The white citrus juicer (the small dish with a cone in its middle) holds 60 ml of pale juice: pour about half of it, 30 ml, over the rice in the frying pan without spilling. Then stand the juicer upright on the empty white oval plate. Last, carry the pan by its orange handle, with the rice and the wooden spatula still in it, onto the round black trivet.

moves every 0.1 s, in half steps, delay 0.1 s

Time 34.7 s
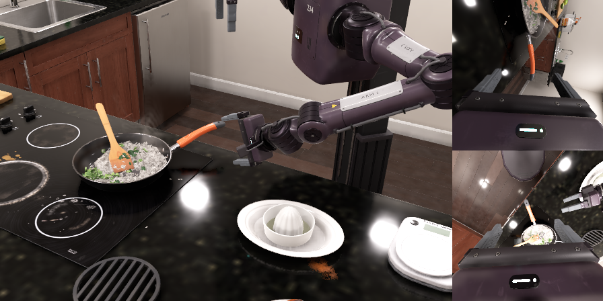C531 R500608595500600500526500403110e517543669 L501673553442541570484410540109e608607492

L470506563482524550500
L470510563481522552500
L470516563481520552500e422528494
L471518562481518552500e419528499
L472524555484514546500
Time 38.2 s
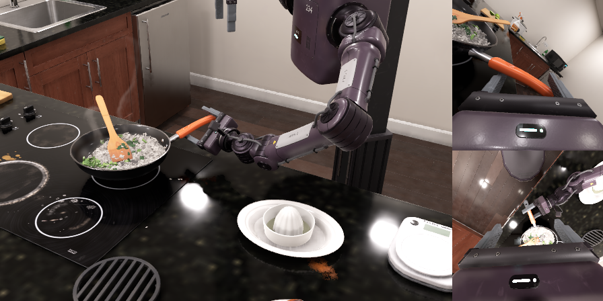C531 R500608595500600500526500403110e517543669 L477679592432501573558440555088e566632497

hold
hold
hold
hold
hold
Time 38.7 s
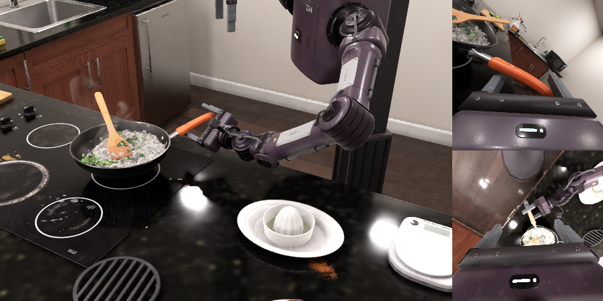C531 R500609595500600500526500403110e517543669 L477678592432501573558440555088e566631497

hold
hold
hold
hold
hold
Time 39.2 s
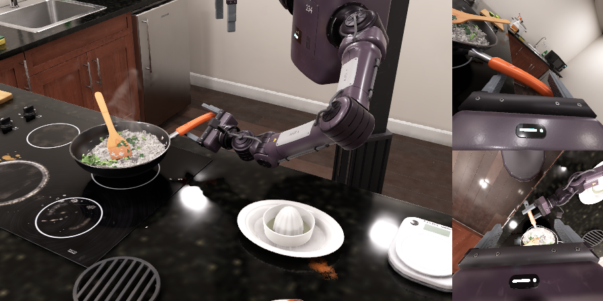C531 R500609595500600500526500403110e517543669 L477678592432501573558440555088e566631497

L502492504
hold
hold
hold
hold
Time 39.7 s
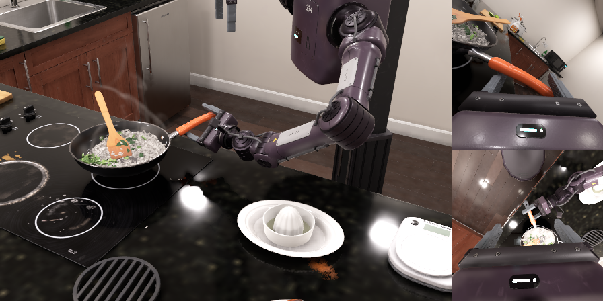C531 R500609595500600500526500403110e517543669 L477678592432501573558440555088e566631497

hold
hold
hold
hold
hold
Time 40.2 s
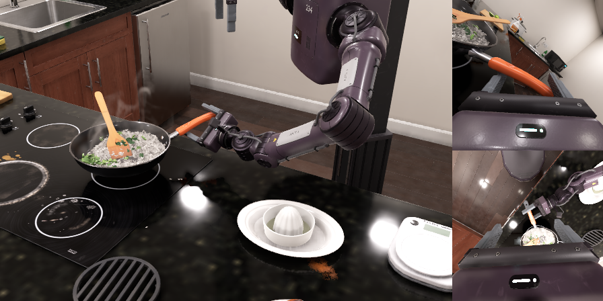C531 R500609595500600500526500403110e517543669 L477678592432501573558440555088e566631497

hold
hold
hold
hold
hold
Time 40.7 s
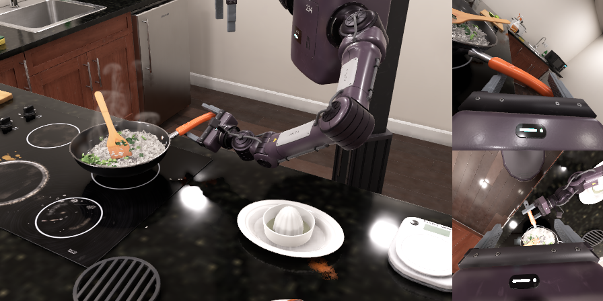C531 R500609595500600500526500403110e517543669 L477678592432501573558440555088e566631497

hold
hold
hold
hold
hold
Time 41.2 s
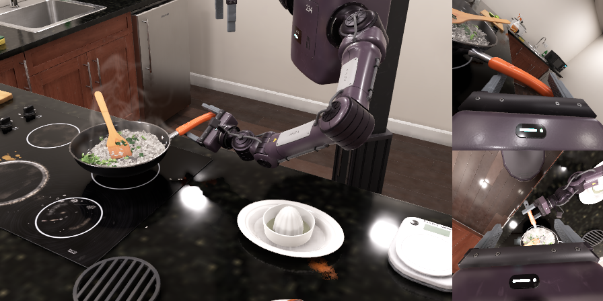C531 R500609595500600500526500403110e517543669 L477678592432501573558440555088e566631497

hold
hold
hold
hold
hold
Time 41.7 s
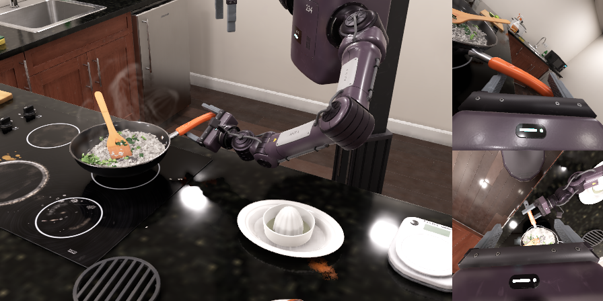C531 R500609595500600500526500403110e517543669 L477678592432501573558440555088e566631497

hold
hold
hold
hold
hold
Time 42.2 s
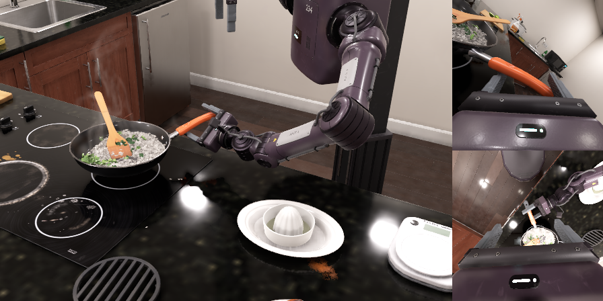C531 R500609595500600500526500403110e517543669 L477678592432501573558440555088e566631497

hold
hold
hold
hold
hold
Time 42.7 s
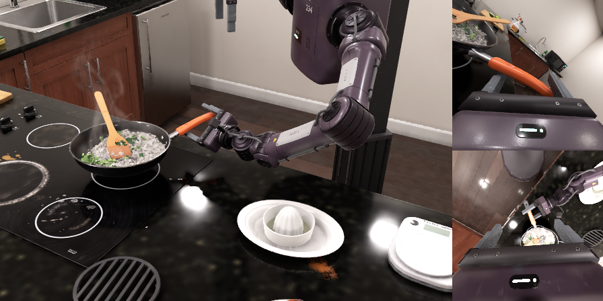C531 R500609595500600500526500403110e517543669 L477678592432501573558440555088e566631497

hold
L500492493495496513500
L496490479495490513500
L490488466494484515500
L487486460494480515500
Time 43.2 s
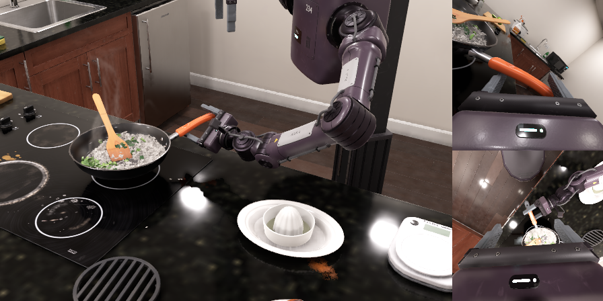C531 R500609595500600500526500403110e517543669 L476678589428501570555440558088e568631497

L481488457492478514500
L479490460492476514500
L476486462492476514500
L473486463492478514500
L471486462492478514500e487508506
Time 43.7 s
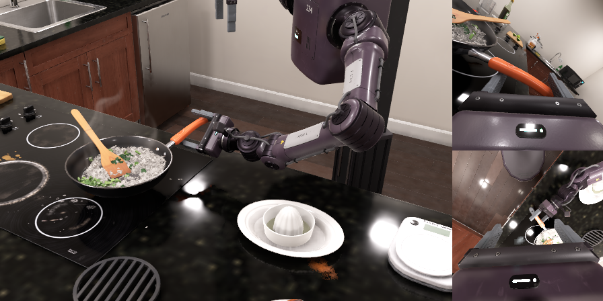C531 R500609595500600500526500403110e517543669 L470677577414502551540441570088e571632496

L472486460490478513500
L471486459490478513500
L469488458490478513500
L466488459488476512500
L464488458488476509500
